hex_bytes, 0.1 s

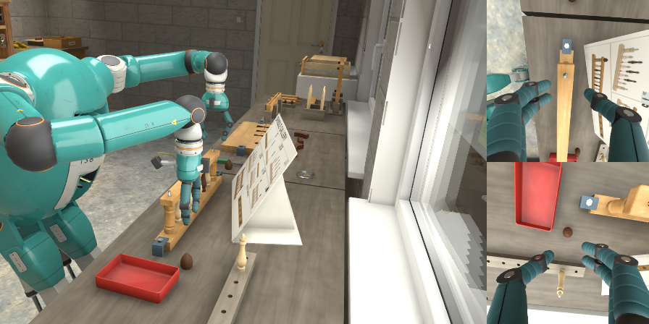R -102 444 854, 1 100 0, 3 0 100, 41, tips 0 -30 145, 12 29 147, -12 29 146. L -75 399 1327, 1 100 0, 97 -1 -23, 50, tips 0 34 146, 12 -33 147, -12 -33 147. Base. Camera 594, 2 35 94, 100 -6 0

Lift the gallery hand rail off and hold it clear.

8017FF7C6800803A44AB18008008008008008008008008006837F68058008008009A9800800800800800800800800800800800800
